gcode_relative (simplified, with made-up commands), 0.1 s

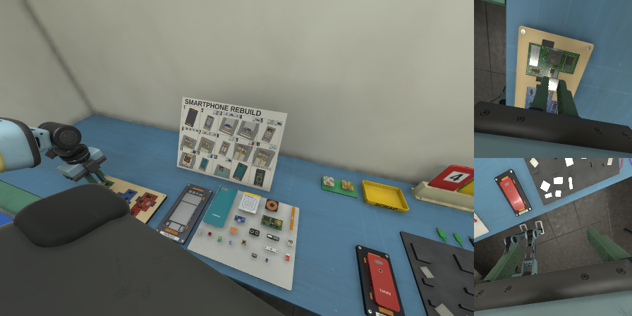R 335 -384 1141, 0 0 -100, 0 -100 0, 110. L 265 671 888, 0 1 -100, 99 16 0, 16. Base. Head 29 43. Camera 154 39 1381, 64 35 -68, 48 -88 0

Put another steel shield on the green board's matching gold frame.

T2 G91 G1 X-0.4 Y0.7 Z-6.9 A0.0 B0.0 C0.0 S11.6
